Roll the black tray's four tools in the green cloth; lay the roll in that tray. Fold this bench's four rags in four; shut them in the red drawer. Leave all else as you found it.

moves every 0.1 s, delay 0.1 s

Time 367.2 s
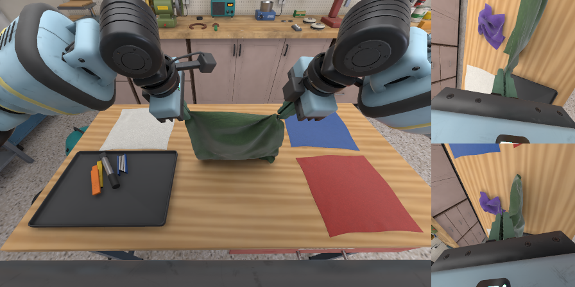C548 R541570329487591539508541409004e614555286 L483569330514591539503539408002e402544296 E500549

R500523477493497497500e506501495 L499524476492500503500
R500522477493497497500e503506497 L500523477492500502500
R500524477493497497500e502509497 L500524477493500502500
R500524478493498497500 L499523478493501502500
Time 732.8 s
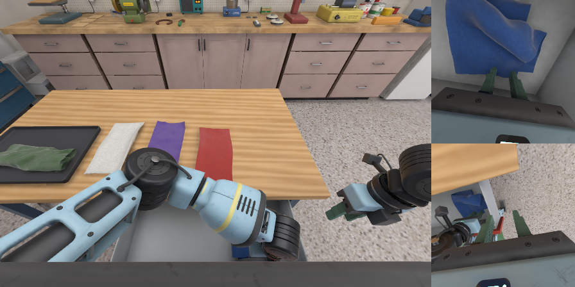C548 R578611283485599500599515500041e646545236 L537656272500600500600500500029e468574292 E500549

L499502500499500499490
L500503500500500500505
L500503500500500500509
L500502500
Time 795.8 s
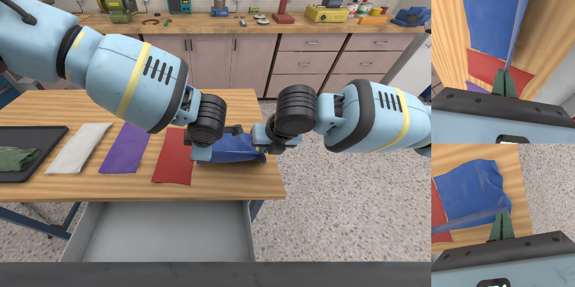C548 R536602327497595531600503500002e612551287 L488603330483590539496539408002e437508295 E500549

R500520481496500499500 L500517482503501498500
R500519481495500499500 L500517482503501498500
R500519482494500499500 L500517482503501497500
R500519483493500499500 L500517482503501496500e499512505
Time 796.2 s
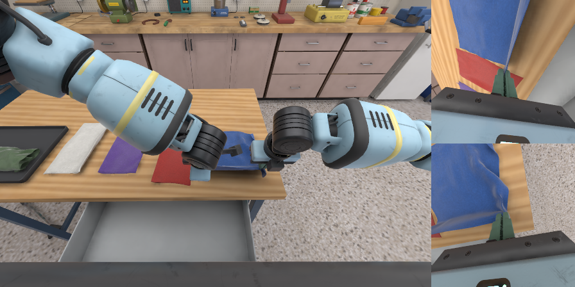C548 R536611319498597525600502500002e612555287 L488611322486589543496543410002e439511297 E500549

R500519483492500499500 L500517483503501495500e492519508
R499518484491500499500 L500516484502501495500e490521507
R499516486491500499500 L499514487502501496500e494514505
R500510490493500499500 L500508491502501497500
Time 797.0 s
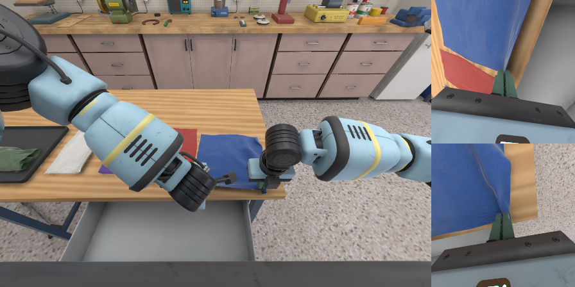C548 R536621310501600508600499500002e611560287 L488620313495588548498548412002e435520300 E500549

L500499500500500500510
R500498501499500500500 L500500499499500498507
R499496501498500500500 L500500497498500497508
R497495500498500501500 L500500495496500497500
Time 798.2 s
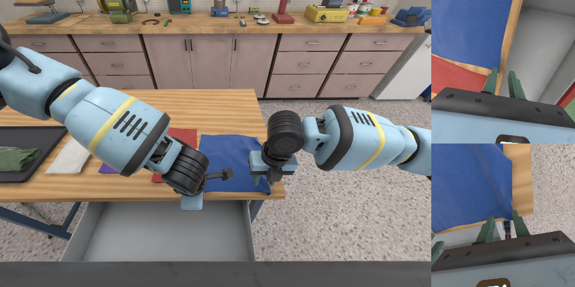C548 R537616310500600500600500502038e611557287 L488619304500598519500519402024e426518299 E500549

R500485501499486500500 L501483497494500500504e495489496
R501486501499484500500 L501483499496500501500
R501488502500484500500 L501485500496500500500
R501491503500485500500 L501488501496500500500
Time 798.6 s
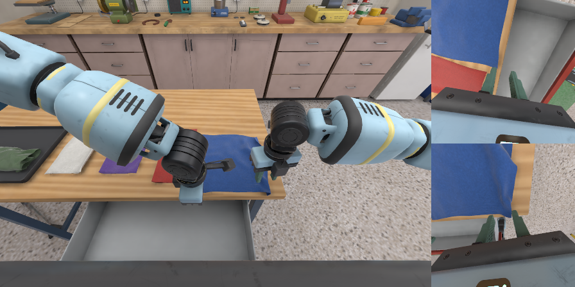C548 R537610311500600500597500522038e611554288 L488613303500599511499511401029e424515297 E500549

R501491504500485501500 L501488504497500499505
R501491505500485501500 L501489507497500499500
R501492506500486501500e502493501 L501490508497500499500
R501493507500486501500e502493501 L501491511497500499500
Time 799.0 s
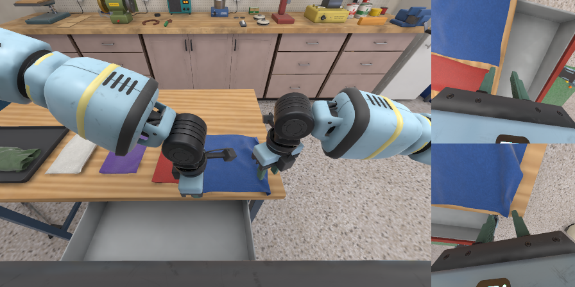C548 R538606313499600500590501544038e612551288 L489607305501600506499506400034e421515296 E500549

R502494507500486501500 L501492512498500499504
R501493508501486502500 L501492514498500498500e496500499
R501495508500487502500 L501493514498500498500e498499499
R502496509500487501500 L501494515e498501500
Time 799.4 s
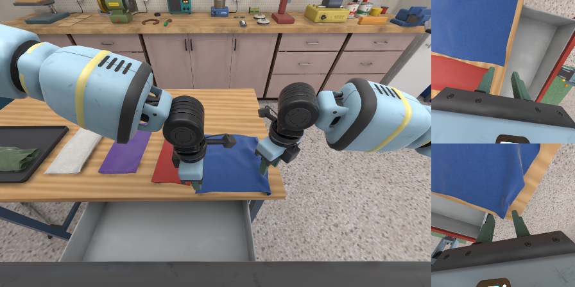C548 R538603315496600500579503562038e612549287 L489603310504600502499502400038e419514296 E500549

R502497510500486501500 L501496514499500499500e499503501
R501497510501486501500 L501497514e499506502
R501499509501487500500 L501499514e500505502
R501500509501486500500 L501500513e503503502
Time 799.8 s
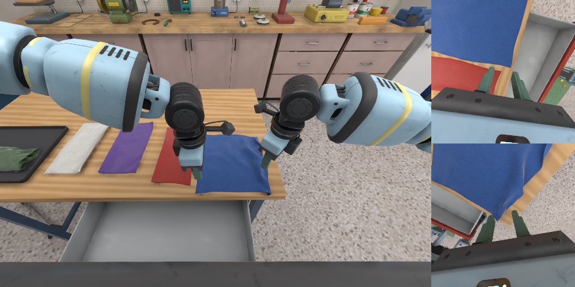C548 R539601319495600500565503576038e612549288 L489601315505600500500500400038e419516296 E500549

R501500511501485500500 L501500514500500500500
R501502512500485500500 L501502515
R501503513500485500500 L501503517
R500503513501485500500 L501502518
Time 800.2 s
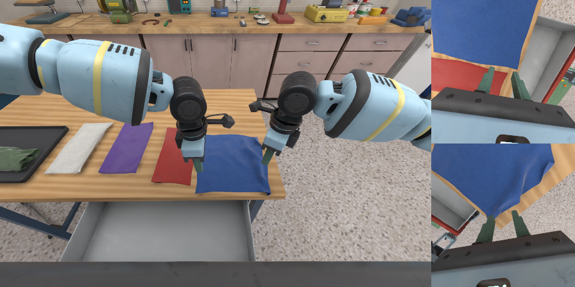C548 R539602324495600500546503589038e610549289 L490602322505600500499500400038e420519298 E500549

R500503514501485500500 L501502517
R501503514501485500500 L501503516
R501503514501485500500 L501504516
R501503513501486500500 L501504516e507505503
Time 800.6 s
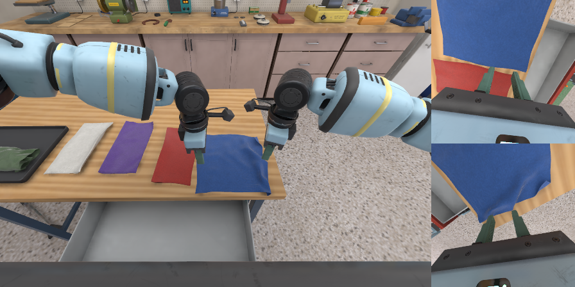C548 R539603330495600500525501597038e608550290 L490603329505600500499500400038e422522299 E500549

R501503512500488500500 L501504515e507503502
R501503511500489500500 L501503513
R500502509501491500500 L501501511
R500505506501493500500 L500504508
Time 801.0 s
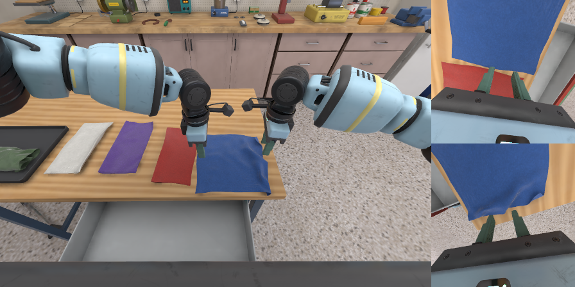C548 R540605336495600500507501600038e606550292 L491604335505600500499500400038e425524300 E500549

R500502506501495500500 L501502507
R500501503500497500500
R500500501
hold
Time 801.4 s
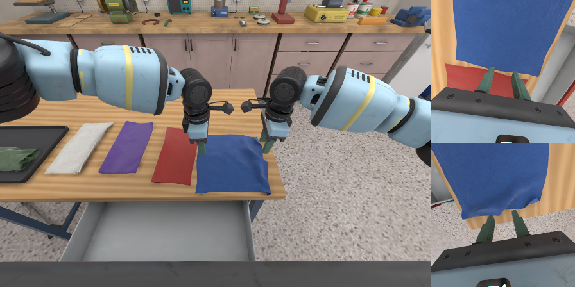C548 R540605338495600500500500600038e605551292 L491605338505600500500500400038e426525300 E500549

hold
R499504499 L499504501
R499509499500500499500 L499509501500500501500
R498515499 L499515501
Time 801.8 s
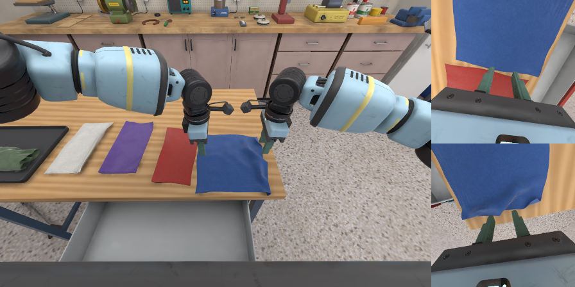C548 R540607337496600500500500600038e605551292 L491607338504600500500500400038e426526301 E500549

R498517499500500498500 L500517502500500501500
R498519498e496505502 L499520502500500502500
R498520497500500498500 L499521502500500502500
R498519498 L499520502500500502500e507509502
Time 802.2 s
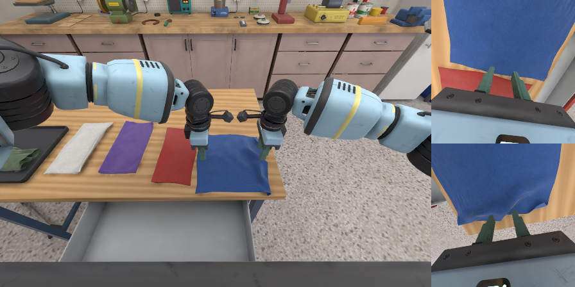C548 R539615336498600500500500600038e603554293 L490615338502600500500500400038e428531302 E500549

R498518498501500498500 L499518502e508507502
R499514498 L500514501500500501500
R499510498500500499500 L499511501
R499505499 L500505501
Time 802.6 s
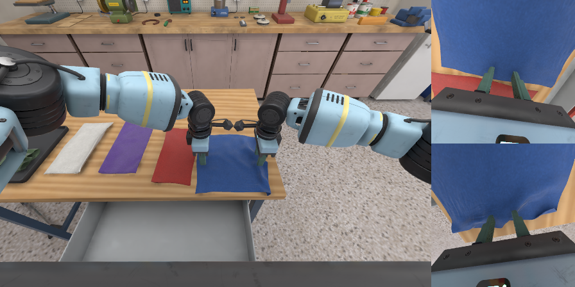C548 R538621336500600500501500600038e602557293 L490621339500600500500500400038e431534302 E500549

hold
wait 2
R500501500 L500501500
R500502500 L500502500
R500503500 L500503500
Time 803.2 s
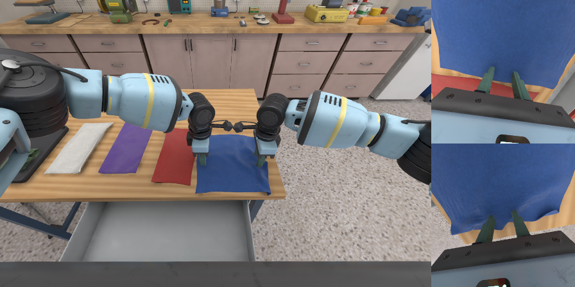C548 R538622336500600500501500600038e602557293 L490622339500600500500500400038e431534303 E500549

R500504500 L500503500
R500504500 L500503500
R500504500 L500504500
R500504501500500500494 L500504500500500501495
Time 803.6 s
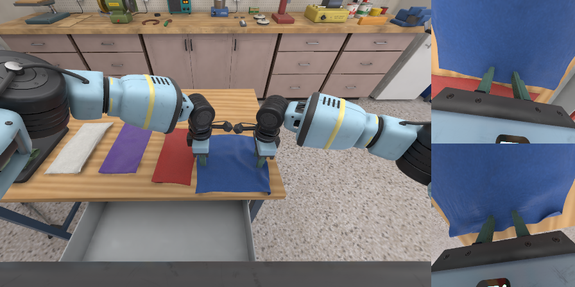C548 R538624336500600500501500600038e601558293 L490623340500600500500500400037e431535303 E500549

R500504501
L500503500500500500500
hold
R501504500500500500495 L499503500500500500494
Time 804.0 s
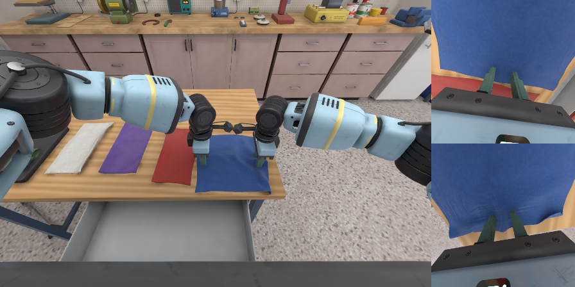C548 R538624336500600500501500600032e601558293 L490623340500600500500500400033e431535303 E500549

hold
hold
R501503500
R501503500500500500494 L499503500499500500495
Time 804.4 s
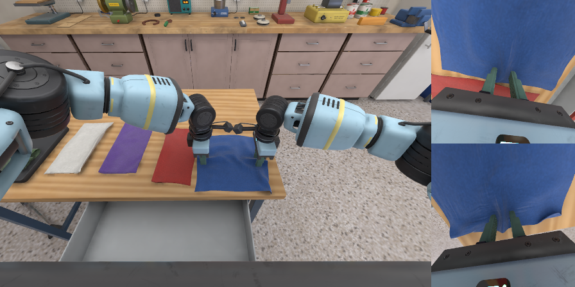C548 R538624336500600500500500600027e601558293 L490623340500600501500501400027e431535303 E500549

hold
hold
R501504501
R501504501500500500495 L500504500500500500494
hold
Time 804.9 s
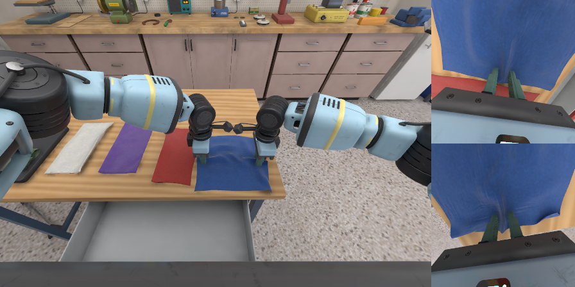C548 R538624336500600501500499600018e602558293 L490623340500600500500500400017e431535303 E500549

L500503500
hold
R500503500499500500494 L500503501500500500494
hold
hold
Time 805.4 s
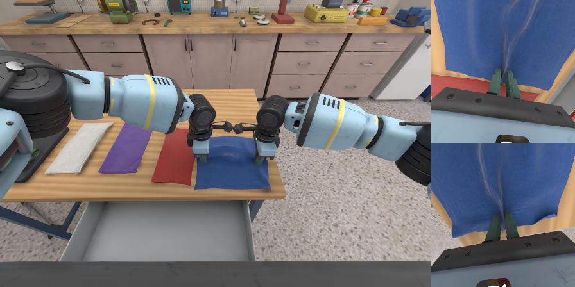C548 R538624336500600500500500600012e601558293 L490623340500600500500500400011e431535303 E500549

R500504500
R500504500500500500494 L500503500500500500494
R500504500500500500494 L500504500500500500495
L499503500500500500495
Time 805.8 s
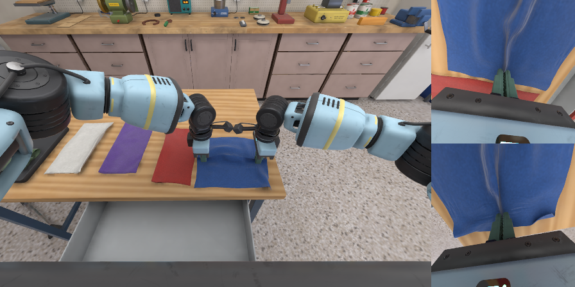C548 R538624336500600500500500600003e601558293 L490623340500600500500500400003e432535303 E500549

R501503500
L500504500
R501504500
hold
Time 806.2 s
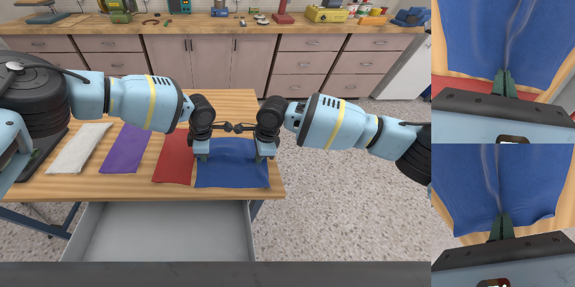C548 R538624336500600500500500600003e602558293 L490623340500600500500500400002e431535303 E500549

L499503500
hold
hold
L500504500
hold
hold
hold
L500503500
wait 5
L500504500
hold
hold
hold
L500503500
hold
hold
hold
hold
L500504500
hold
hold
hold
L500503500
hold
hold
hold
hold
L500504500
hold
hold
hold
L500503500
hold
hold
hold
L500504500
hold
hold
hold
L500503500
hold
hold
hold
hold
L500504500
hold
hold
R501499501500501499500 L499499500499501499500
R501493502500502499500 L499494499499502499500
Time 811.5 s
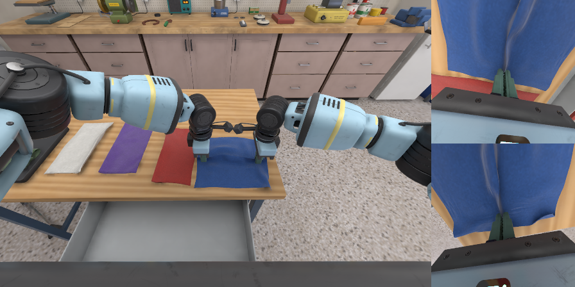C548 R538623336500600500501500600003e601558293 L490623339500600500499500400002e431535303 E500549

R500486502500502500500 L499487499
R500481502500502500500 L499483499500502500500
R501479501 L499482498
R501480501499501500500 L500481498
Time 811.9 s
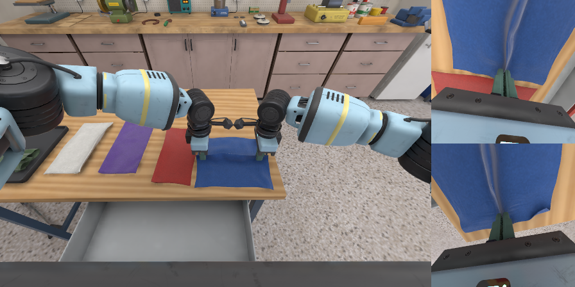C548 R538617337500600501503499600003e602555293 L490617339500600500497500400002e429531302 E500549

R501479501 L500480499
R500477501 L500478499e498485497
R501476500500499500500 L500476499e497484496
R501475500 L500474498500499500500e497484496
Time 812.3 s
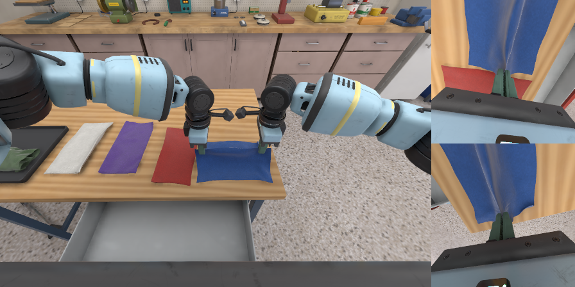C548 R538608337501600500504500600003e602550293 L490608338500600500497500400002e427525301 E500549

R501474500500499500500 L500474499
R501476500 L500476499
R502477500500499500500 L500478499500499500500
R502480500e501488500 L500481499
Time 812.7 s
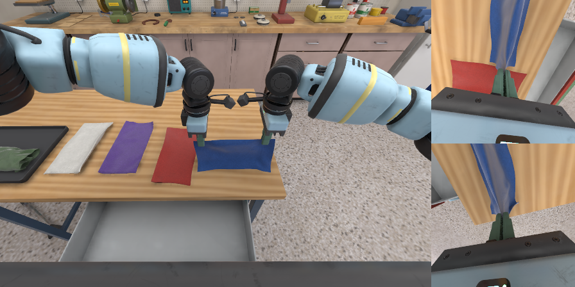C548 R539597337501600500502500600003e603546293 L490596337501600500498500400002e426520299 E500549

R501485500e502489499 L500484499
R501489500500499500500 L500488500499499500500
R501494500 L500494500
hold
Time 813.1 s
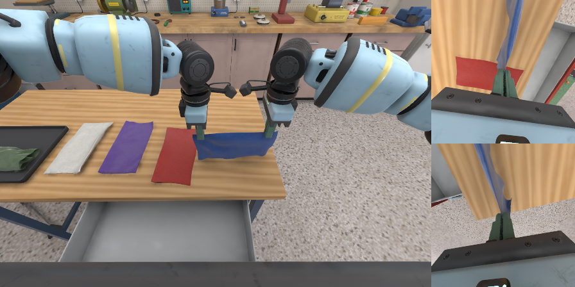C548 R540590337500600500501500600003e603542293 L490590337501600499499499400002e426518298 E500549

hold
hold
hold
hold
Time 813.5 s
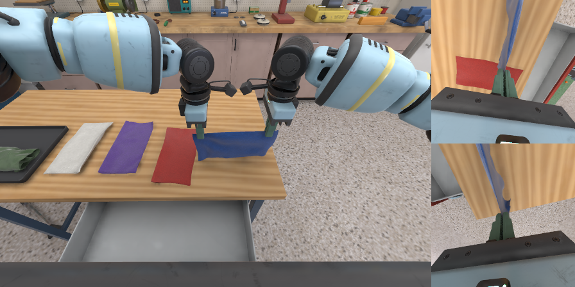C548 R540590337500600500501500600003e603542293 L490590337501600499499499400002e426518298 E500549

hold
hold
hold
hold
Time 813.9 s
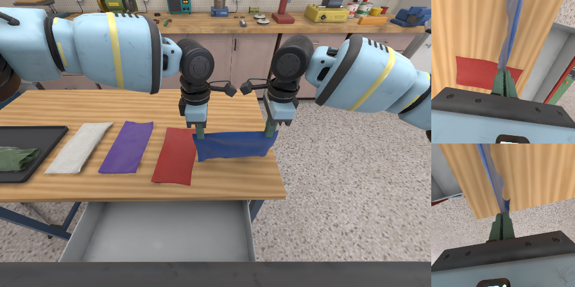C548 R540590337500600500501500600003e603542293 L490590337501600499499499400002e426518298 E500549

hold
hold
hold
hold
